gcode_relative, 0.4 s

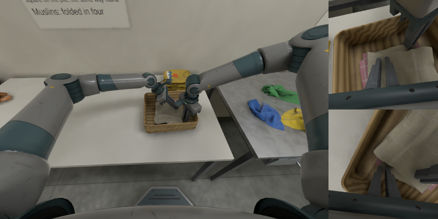R 547 -133 21, 5 -2 -100, 88 48 4, 10. L 634 -78 32, 1 -61 -79, -100 1 -1, 11. Base. Head 0 49. Camera 134 0 576, 66 0 -75, 0 -100 0

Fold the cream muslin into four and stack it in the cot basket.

T2 G91 G1 X-21.5 Y4.2 Z-0.3
